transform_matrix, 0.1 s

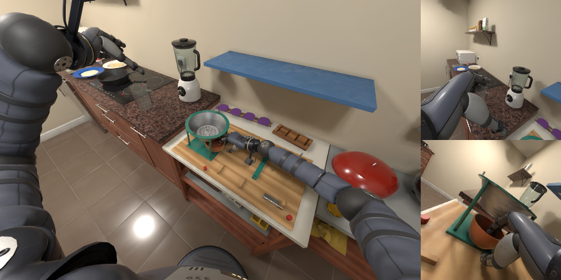R 621 25 919, 23 51 -83, 40 73 56, 46, tips 12 11 124, 21 69 127, 5 74 126, -10 43 56, -22 42 51. L 537 319 1350, 72 -28 -63, -59 -73 -34, 96, tips 15 12 123, 21 -106 124, 4 -106 125, -13 -107 122, -28 -104 102. Base. Camera 129 14 1482, 68 11 -73, 17 -99 0
right matrix: -0.889 0.398 0.227 0.621 0.457 0.726 0.514 0.025 0.040 0.561 -0.827 0.919; gripper: 0.046; thumb: 0.012 0.011 0.124; index: 0.021 0.069 0.127; middle: 0.005 0.074 0.126; ring: -0.010 0.043 0.056; little: -0.022 0.042 0.051
left matrix: 0.364 -0.591 0.720 0.537 -0.622 -0.729 -0.284 0.319 0.693 -0.344 -0.633 1.350; gripper: 0.096; thumb: 0.015 0.012 0.123; index: 0.021 -0.106 0.124; middle: 0.004 -0.106 0.125; ring: -0.013 -0.107 0.122; little: -0.028 -0.104 0.102
base: 0.000 0.000 0.000

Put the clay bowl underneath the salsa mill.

right matrix: -0.888 0.398 0.228 0.616 0.457 0.726 0.514 0.011 0.039 0.561 -0.827 0.933; gripper: 0.049; thumb: 0.012 0.012 0.124; index: 0.021 0.071 0.127; middle: 0.005 0.079 0.126; ring: -0.010 0.042 0.056; little: -0.021 0.041 0.052
left matrix: 0.364 -0.591 0.720 0.536 -0.622 -0.729 -0.284 0.318 0.693 -0.345 -0.633 1.350
